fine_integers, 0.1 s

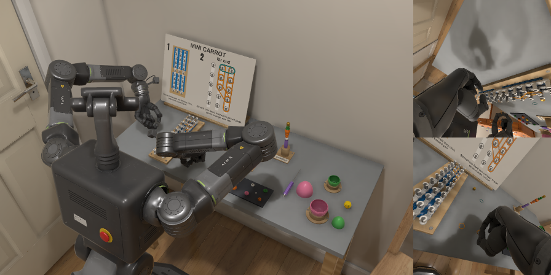R 390 -31 32, 4 -1 -100, 98 -18 4, 0, tips 18 41 107, 19 51 108, 7 43 67, -10 41 60, -21 40 54. L 479 187 61, -25 -93 -28, 38 -36 85, 1, tips 18 -35 106, 18 -59 108, 6 -43 74, -10 -40 66, -22 -39 59. Base. Camera -419 -680 1132, 59 42 -69, 54 -84 -5
39024,-3071,3224,23927,19920,362,0,1752,4058,10684,1918,5073,10813,655,4347,6737,-1020,4145,6023,-2120,4037,5446,47862,18722,6110,18721,2078,-5110,94,1769,-3524,10606,1836,-5917,10808,643,-4320,7385,-988,-3987,6582,-2151,-3915,5934,0,0,0

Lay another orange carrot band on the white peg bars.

39033,-3057,4633,23915,19932,351,0,1782,4291,10551,1950,4791,10672,653,4377,6899,-1035,4150,6032,-2127,3970,5512,47872,18717,6091,18724,2077,-5109,111,1776,-3517,10607,1879,-5901,10745,641,-4390,7335,-992,-3979,6582,-2092,-3953,5931,-1,4,0
